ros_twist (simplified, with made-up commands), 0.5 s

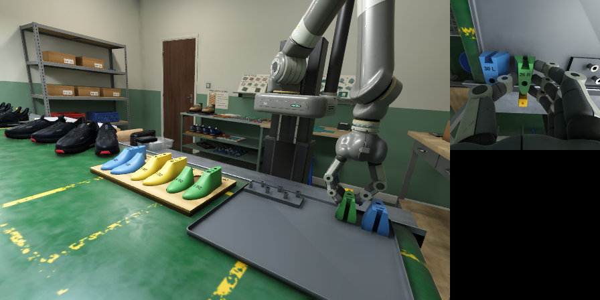R 329 330 74, 0 0 -100, 10 -100 0, 23, tips 0 -25 175, 30 23 178, 0 22 178, -30 17 178. Base. Camera 966 358 317, -78 -57 -26, -60 80 7

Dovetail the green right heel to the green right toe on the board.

twist: {linear: {x: 0.019, y: -0.064, z: 0.158}, angular: {x: 0.00, y: 0.00, z: 0.00}}
gripper: {position: 0.008}
thumb: {thumb_x: 0.000, thumb_y: 0.016, thumb_z: -0.009}
index: {index_x: 0.000, index_y: -0.012, index_z: -0.004}
middle: {middle_x: 0.000, middle_y: -0.012, middle_z: -0.005}
ring: {ring_x: 0.000, ring_y: -0.010, ring_z: -0.004}
cmd_vel: {linear: {x: 0.000, y: 0.000}, angular: {z: 0.000}}
